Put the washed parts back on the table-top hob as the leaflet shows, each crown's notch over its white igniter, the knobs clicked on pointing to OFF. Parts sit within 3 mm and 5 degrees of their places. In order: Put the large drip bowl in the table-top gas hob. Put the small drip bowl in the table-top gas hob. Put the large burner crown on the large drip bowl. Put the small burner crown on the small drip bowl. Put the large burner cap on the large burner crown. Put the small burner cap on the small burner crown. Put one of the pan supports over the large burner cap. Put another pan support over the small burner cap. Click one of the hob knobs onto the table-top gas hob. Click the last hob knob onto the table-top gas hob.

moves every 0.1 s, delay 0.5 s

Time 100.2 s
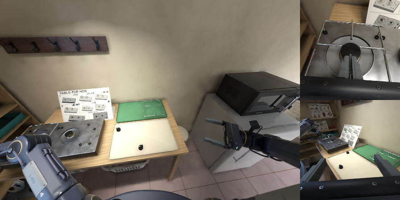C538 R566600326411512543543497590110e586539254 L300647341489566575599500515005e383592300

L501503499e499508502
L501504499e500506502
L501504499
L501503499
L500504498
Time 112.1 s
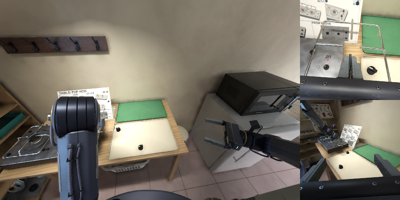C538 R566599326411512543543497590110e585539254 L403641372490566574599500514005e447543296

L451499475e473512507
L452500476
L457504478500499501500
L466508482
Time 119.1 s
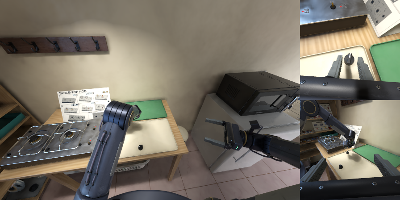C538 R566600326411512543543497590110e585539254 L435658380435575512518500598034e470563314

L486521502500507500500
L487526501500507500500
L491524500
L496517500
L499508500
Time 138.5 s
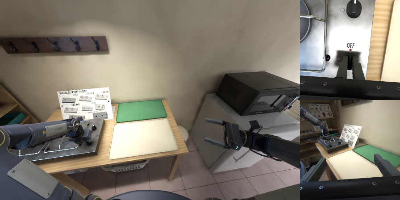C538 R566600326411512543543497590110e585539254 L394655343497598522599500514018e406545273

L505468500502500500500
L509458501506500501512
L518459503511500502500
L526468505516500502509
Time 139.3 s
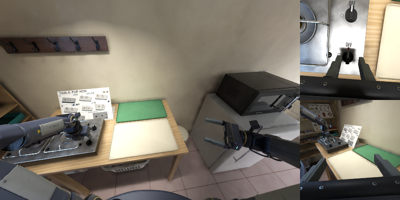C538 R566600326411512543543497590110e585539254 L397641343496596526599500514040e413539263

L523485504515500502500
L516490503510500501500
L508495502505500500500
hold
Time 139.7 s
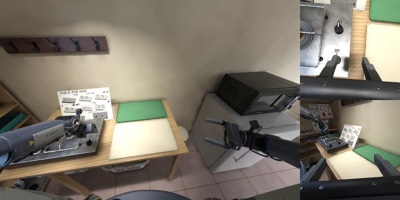C538 R566600326411512543543497590110e585540254 L409631346492586551599500515057e419536251

L500500499
hold
hold
hold
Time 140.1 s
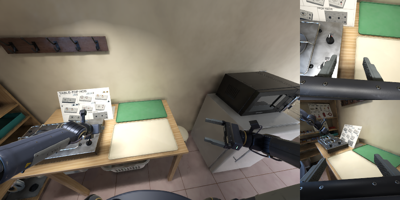C538 R566600326411512543543497590110e585540254 L418626348490575566599501515060e422535247

hold
hold
hold
hold
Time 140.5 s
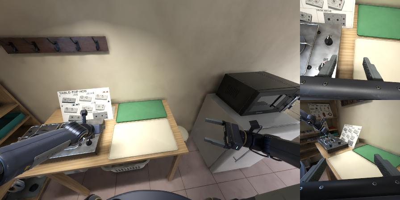C538 R566600326411512543543497590110e585540254 L418626348490574566599500514060e422535247

hold
hold
hold
hold
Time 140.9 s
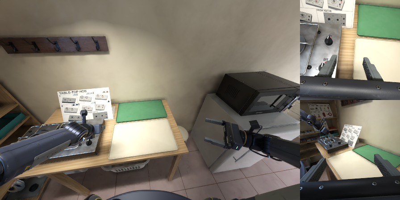C538 R566600326411512543543497590110e585540254 L418626348490574566599500515060e422535247

hold
hold
hold
hold
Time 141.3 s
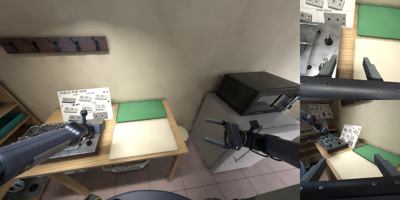C538 R566600326411512543543497590110e585540254 L418626348490574566599500515060e422535247

done
